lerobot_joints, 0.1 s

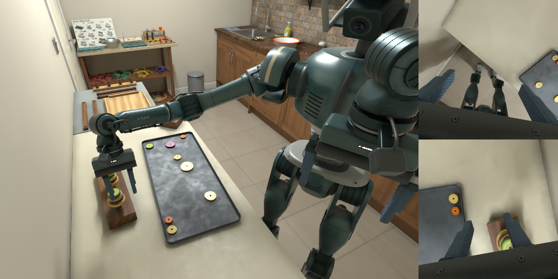R joints 56 45 -29 55 -110 95 -68, 572 -429 157, 16 33 -93, 89 -45 0, 52. L joints 122 21 -100 80 -61 97 -122, 474 81 403, 0 0 -100, 0 -100 0, 110. Torso joints 494. Base. Camera 807 68 690, -65 -49 -57, -60 80 0
{"right_j1.pos": 56.3, "right_j2.pos": 45.3, "right_j3.pos": -29.1, "right_j4.pos": 54.8, "right_j5.pos": -109.8, "right_j6.pos": 94.7, "right_j7.pos": -67.6, "right_grip.pos": 47, "left_j1.pos": 122.2, "left_j2.pos": 21.3, "left_j3.pos": -100.2, "left_j4.pos": 80.2, "left_j5.pos": -60.9, "left_j6.pos": 97.2, "left_j7.pos": -121.9, "left_grip.pos": 100, "t1.pos": 494.4, "forward.pos": 0.0, "left.pos": 0.0, "turn_left.pos": 0.0}

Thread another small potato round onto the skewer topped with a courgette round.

{"right_j1.pos": 55.0, "right_j2.pos": 43.5, "right_j3.pos": -30.8, "right_j4.pos": 56.1, "right_j5.pos": -108.2, "right_j6.pos": 95.5, "right_j7.pos": -74.1, "right_grip.pos": 35, "left_j1.pos": 122.2, "left_j2.pos": 21.4, "left_j3.pos": -100.2, "left_j4.pos": 80.2, "left_j5.pos": -60.9, "left_j6.pos": 97.1, "left_j7.pos": -121.9, "left_grip.pos": 100, "t1.pos": 494.4, "forward.pos": -0.1, "left.pos": 0.0, "turn_left.pos": 0.0}
